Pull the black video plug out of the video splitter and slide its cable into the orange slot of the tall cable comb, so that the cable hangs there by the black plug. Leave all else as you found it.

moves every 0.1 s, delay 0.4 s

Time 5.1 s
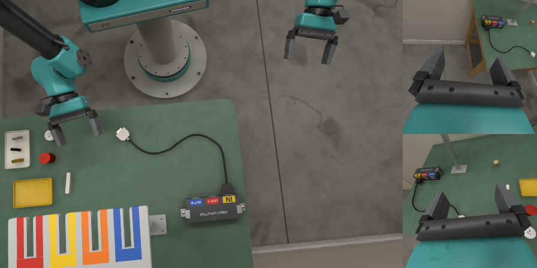C583 R418688266528533410404502471094 L573677320488543410401496511094

hold
R504501499
R510502498501501500500
R520504496504501501500
R532506494506502502500
R541508493509504502500
R548510492512505503500
R549511492513505503500
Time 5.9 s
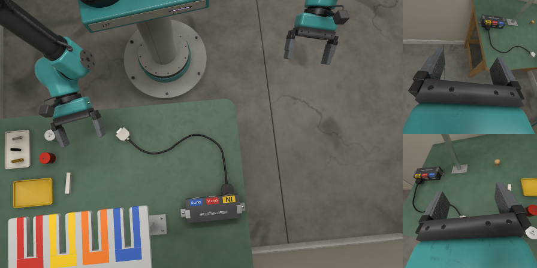C583 R421689266527535410404502472094 L573677320488543410401496511094

R549511492514505503500
R548510492514505503500
R551510491514504503500
R551510491513504502500
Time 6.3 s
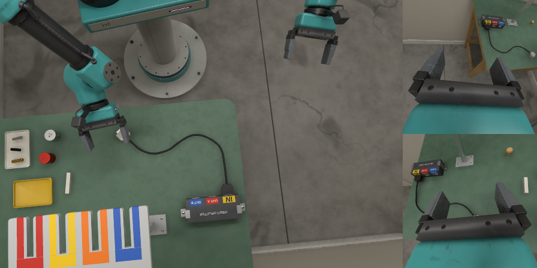C583 R442694262519551416402502480094 L573677320488543410401496511094

R551511490511504502500
R550511490507502501493
R550511489
R549512488501500500488
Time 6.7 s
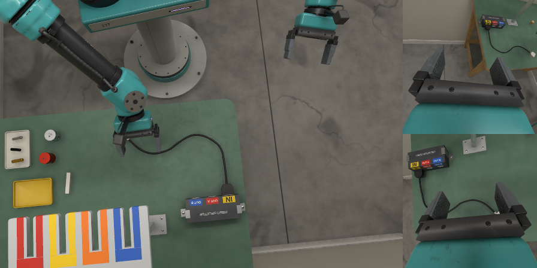C583 R464698259510567427401501487094 L573677320488543410401496511094

R549513487
R548513486500500500492
R548514485
R546516483499500500492
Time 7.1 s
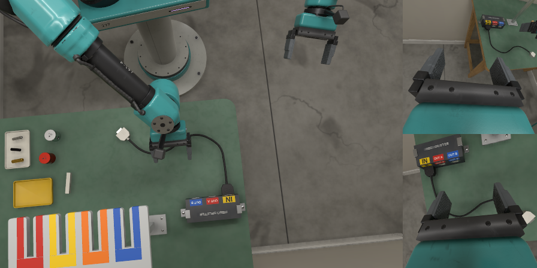C583 R487703255507572431401500489080 L573677320488543410401496511094

R546518481
R540521480
R531523479
R521520481
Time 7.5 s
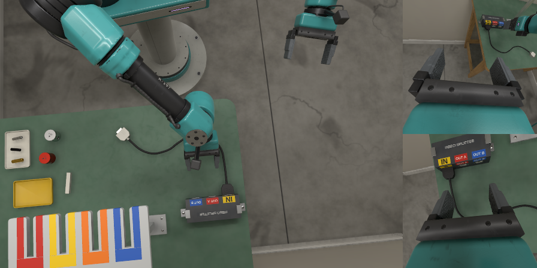C583 R508709249507572431401500489064 L573677320488543410401496511094

R510515486
R502509491
R499504496
hold
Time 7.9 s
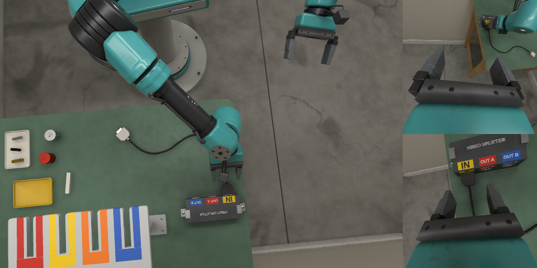C583 R523718241507572431401500489064 L573677320488543410401496511094

hold
R499506495
R499513491
R499518488
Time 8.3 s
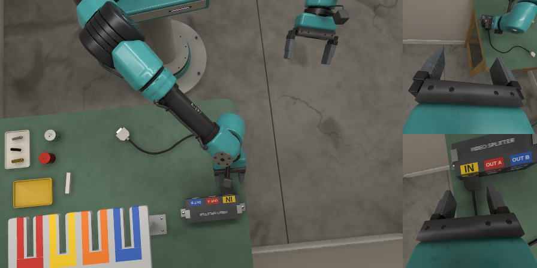C583 R524720238507572431401500489064 L573677320488543410401496511094

R500518488
R500516489
R500513491
R500509493
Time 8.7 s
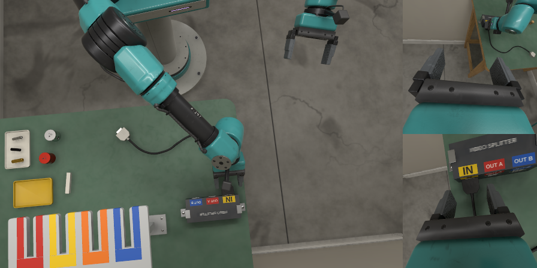C583 R524724236507572431401500490064 L573677320488543410401496511094

R501507494
hold
R500501499
hold
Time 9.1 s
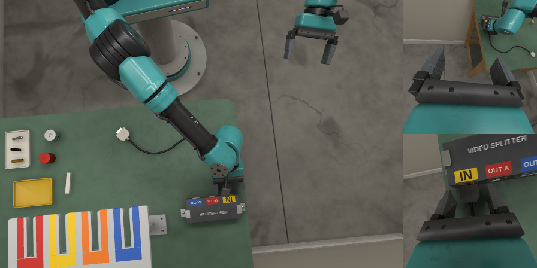C583 R524730231507572431401500490064 L573677320488543410401496511094

R500500500501500500460
R500500500501500500460
R500500500500500500460
R500500500500500500460
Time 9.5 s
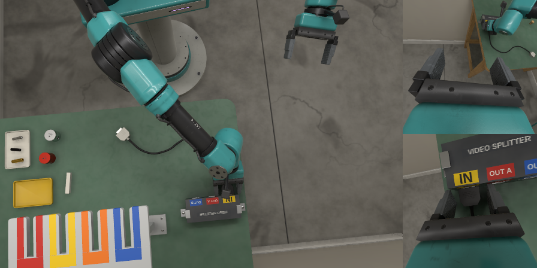C583 R524731230507572431401500489064 L573677320488543410401496511094

R500500500500500500460
R500500500500500500490
R500500500500500500490
R500500500500500500490
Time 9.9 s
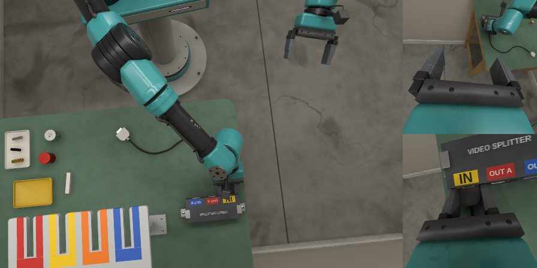C583 R524731230507572431401500489040 L573677320488543410401496511094

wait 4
R500500504
R499500508
R499500513
R497498518
R492490523
R486480523500500500500
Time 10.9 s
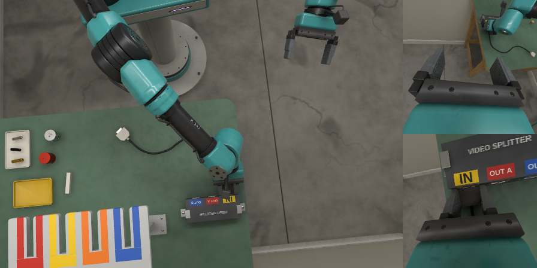C583 R524731230508572431401500489039 L573677320488543410401496511094

R479468519498500500500
R473458514495500500500
R471452508494500500500
R471451506493501500500
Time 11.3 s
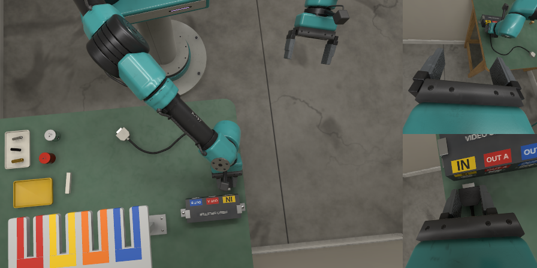C583 R523730237508572431401500489039 L573677320488543410401496511094

R471451504493501499500
R471452504492500499500
R471451504491500500500
R472451504490500500500
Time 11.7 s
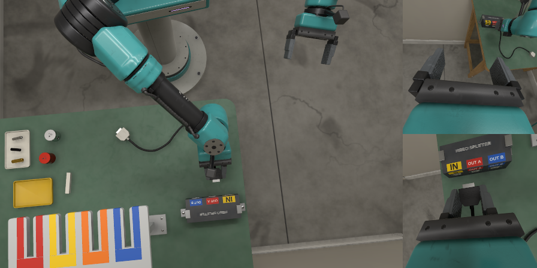C583 R512713243508567427401500489039 L573677320488543410401496512094

R472452504490500499500
R471451504490500499500
R471451505490501499500
R472452505489501499500
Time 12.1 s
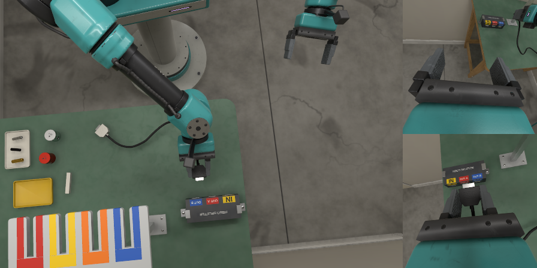C583 R499692245509558419401500489039 L573677320488543410401496512094

R472451504489500499500
R473452504490500500500
R473450504489501500500
R475450504489500499500
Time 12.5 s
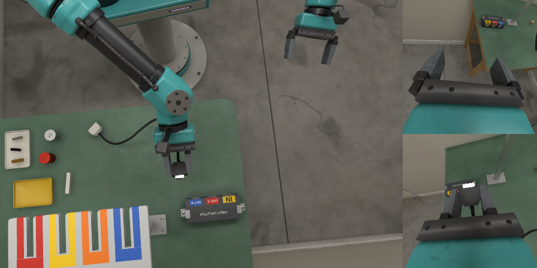C583 R485668247510543410401501489039 L573677320488543410401496512094

R478450504490500499500
R480451503491500499500
R483454502492500499500
R485454503492500499500
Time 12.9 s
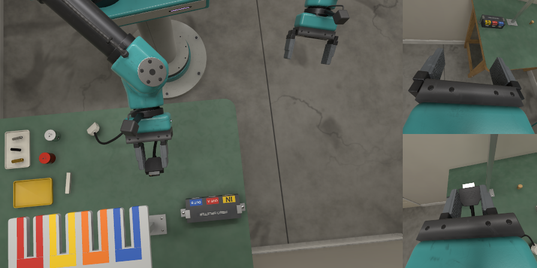C583 R473647249510527404401500489039 L573677320488543410401496512094

R489457502493500500500
R490458502494500500500
R492460501495500499500
R494460501495500499500
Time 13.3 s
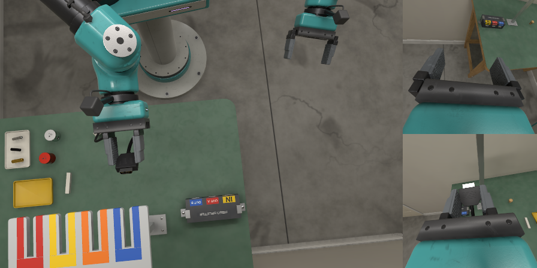C583 R465628250511516402401500489039 L573677320488543410401496512094

R496461501495500500500
R497463501496500500500
R498472500497500500500
R500482500498500500500
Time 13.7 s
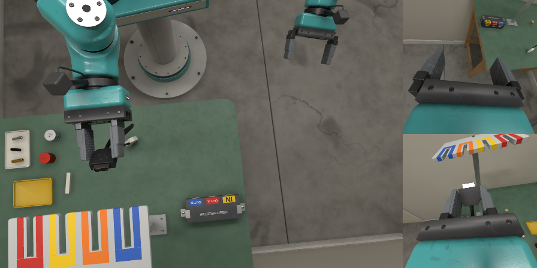C583 R461609251511506401401500489039 L573677320488543410401496511094

R501492500
hold
hold
R500500500
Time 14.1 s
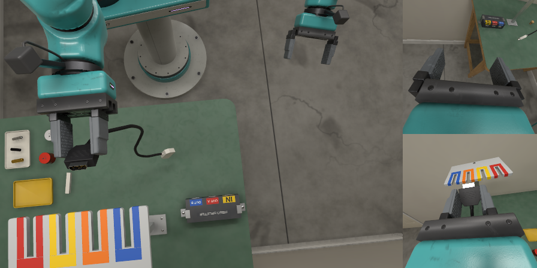C583 R459594251511500401401500489039 L573677320488543410401496511094

hold
hold
hold
hold
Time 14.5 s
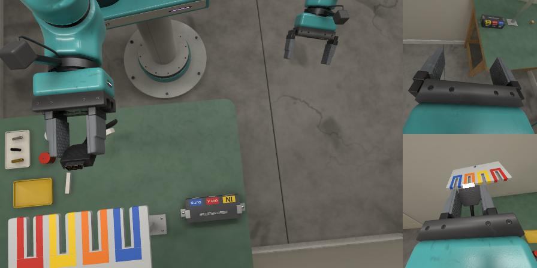C583 R459592251511500401401500489039 L573677320488543410401496511094

hold
hold
hold
hold
